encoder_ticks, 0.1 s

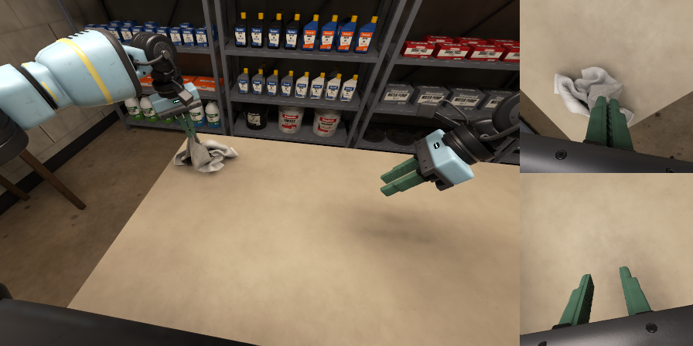R joints 106 58 -73 104 -73 76 -26, 501 -216 1017, 5 51 -86, 95 -29 -12, 34. L joints 122 36 -95 65 -81 86 -115, 638 282 1004, 6 -11 -99, -59 80 -12, 3. Torso joints 428. Base. Head 8 46. Camera 182 12 1339, 69 10 -72, 15 -99 0
3249,2704,1219,3235,1218,2916,1755,34,3433,2459,968,2786,1130,3027,741,3,428,0,0,2048,2145,2569

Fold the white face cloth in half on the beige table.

3240,2711,1225,3240,1226,2900,1747,34,3457,2446,974,2802,1134,3047,809,5,428,0,0,2048,2144,2571
